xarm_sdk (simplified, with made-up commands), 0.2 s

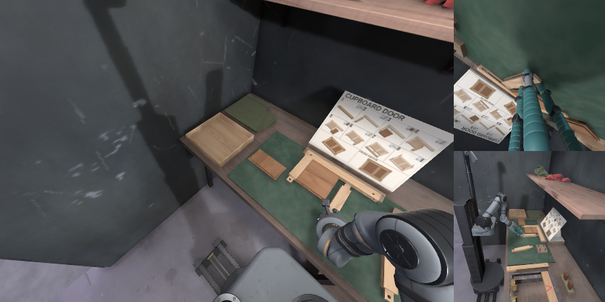R 452 61 859, 69 0 -72, -72 0 -69, 37. Base. Camera -9 221 1594, 43 43 -80, 71 -71 0
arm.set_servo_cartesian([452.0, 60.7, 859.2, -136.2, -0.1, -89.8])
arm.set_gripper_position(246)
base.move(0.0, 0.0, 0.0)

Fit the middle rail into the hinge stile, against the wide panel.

arm.set_servo_cartesian([452.0, 60.9, 858.4, -136.5, -0.4, -89.9])
arm.set_gripper_position(134)
